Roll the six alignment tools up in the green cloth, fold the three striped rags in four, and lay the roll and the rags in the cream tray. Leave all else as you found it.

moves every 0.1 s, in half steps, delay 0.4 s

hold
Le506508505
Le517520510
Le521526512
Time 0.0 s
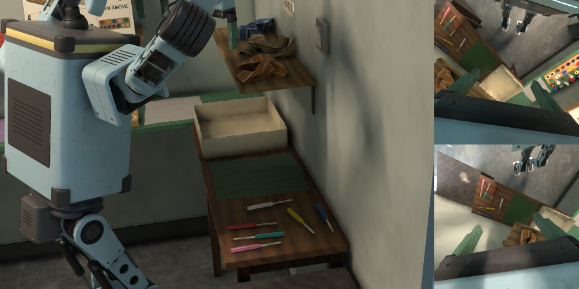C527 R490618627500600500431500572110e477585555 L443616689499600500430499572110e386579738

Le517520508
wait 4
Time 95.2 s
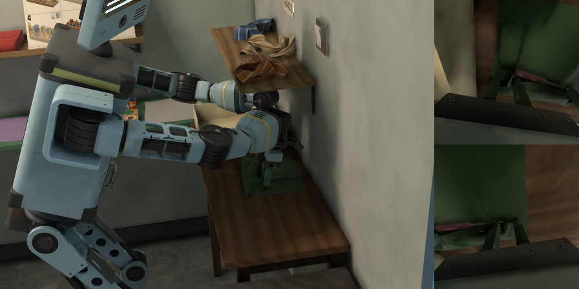C527 R521745656480598497513500401031e482681600 L515745700479598497513500401031e458691738

R524480503505500472500 L524480503505500472500
R522484502505500472503 L522484500505500472503
R520486500503500470500 L520488498503500470500
R520488502504500468503 L519488496503500470503
R520488502506500468500 L518490498504500468500
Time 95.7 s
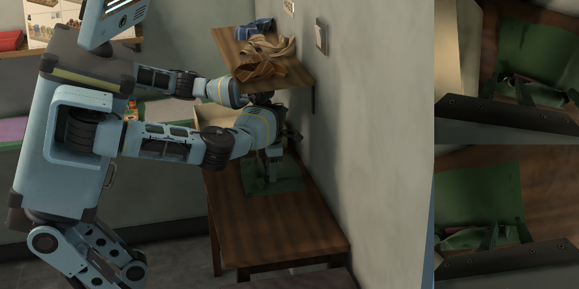C527 R526740657497600499513500401037e484679595 L520740701497600499513500401037e456690742

R516490502506500468500 L519490496504500468500
R512494501503500474500 L514494498503500474500
R508496501502500482500 L508496497502500480500
R504498500503500490500
R502500500 L502500500502500496500
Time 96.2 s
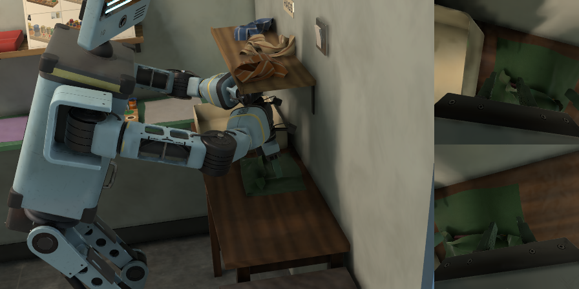C527 R532736657529596504513500401043e485678585 L526737701528596504513500401043e452691748

hold
L500500498500500500500
hold
hold
R512500497501498492500 L512500499501500494497
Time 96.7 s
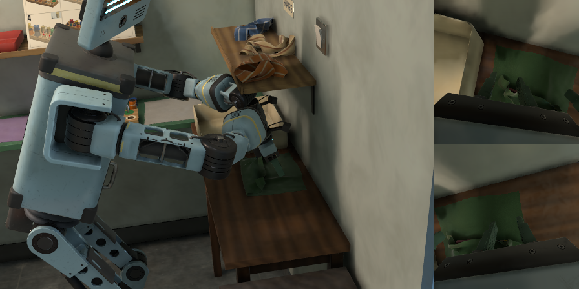C527 R533736657537593505513500401043e485679583 L527736700537593505513500401043e450692750

R525500497502498484492 L528500501502500486492
R539502494502500478500 L546502501502500478500
R549504493503500474492 L556506502503500472500
R549510495503500476500 L554510504503500476500
R540516499502500484500 L546516505502500484500
R532524502 L538524504501500492500
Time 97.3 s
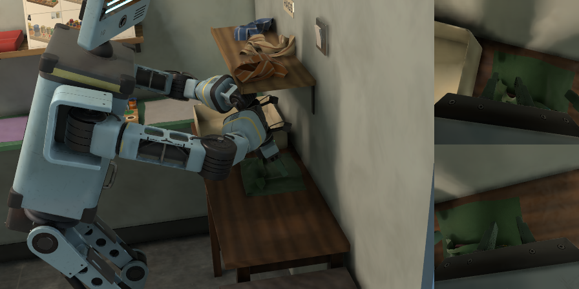C527 R538736656546588506513500401035e485679582 L533736700546589506513500401035e450693749

R528532503500500498500 L530534503500500496497
R522536502 L522536502500500500497
R516534504 L516532504
R510526501e499504512 L510524501
R502520500 L502518500
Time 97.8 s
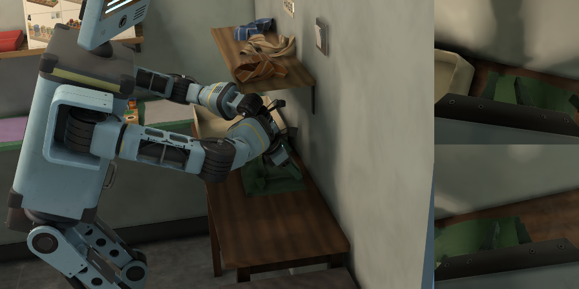C527 R549742656557582507513500401033e484682585 L545742701557582507513500401033e452695744

R500512500 L500512500
R500510500 L500510500
hold
R498508500 L500504500
hold
